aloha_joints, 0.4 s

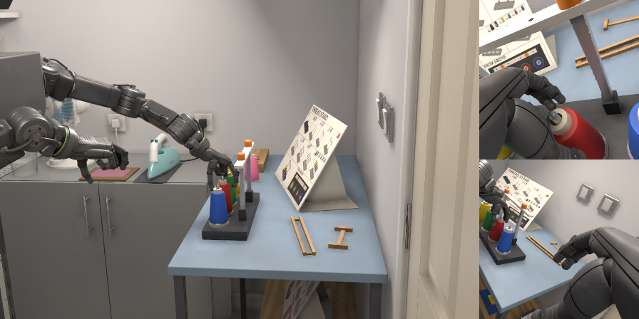R joints 1 63 4 134 86 -54 9, 410 -189 1141, 6 47 -88, 79 52 32, 57, tips 13 5 105, 20 74 105, 6 74 106, -8 34 56, -18 33 50. L joints 57 53 -75 100 32 -64 90, 579 259 971, 11 -18 -98, -87 -49 -1, 56, tips 12 -5 105, 20 -73 106, 5 -73 105, -8 -34 52, -18 -33 47. Torso joints 839. Base. Camera 845 -1246 1449, -14 96 -25, 99 13 -3
[0.991, 0.932, -1.304, 1.746, 0.556, -1.125, 1.579, 0.69, 0.012, -0.005, 0.105, 0.020, -0.073, 0.106, 0.005, -0.073, 0.105, -0.008, -0.034, 0.052, -0.018, -0.033, 0.047, 0.009, 1.096, 0.076, 2.343, 1.503, -0.941, 0.153, 0.71, 0.013, 0.005, 0.105, 0.020, 0.074, 0.105, 0.006, 0.074, 0.106, -0.008, 0.034, 0.056, -0.018, 0.033, 0.050, 0.839, 0.000, 0.000, 0.000]

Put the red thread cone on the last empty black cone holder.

[1.054, 0.984, -1.307, 1.814, 0.620, -1.167, 1.561, 0.70, 0.012, -0.004, 0.105, 0.020, -0.074, 0.106, 0.005, -0.073, 0.105, -0.008, -0.033, 0.055, -0.018, -0.033, 0.050, 0.007, 1.096, 0.077, 2.344, 1.503, -0.941, 0.153, 0.71, 0.013, 0.004, 0.105, 0.020, 0.074, 0.105, 0.006, 0.074, 0.106, -0.008, 0.034, 0.056, -0.018, 0.033, 0.049, 0.839, 0.000, 0.000, 0.000]
